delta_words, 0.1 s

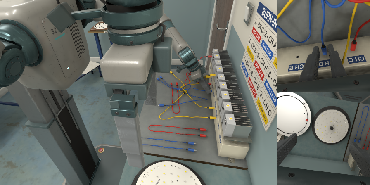R -13 247 215, 0 100 0, 21 0 98, 128. L 344 670 821, 52 84 -12, 22 0 97, 22. Base. Camera 720, -6 62 78, 100 9 0

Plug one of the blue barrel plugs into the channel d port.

R right 0 L right 0 tipaway 0 open 1 B500500500
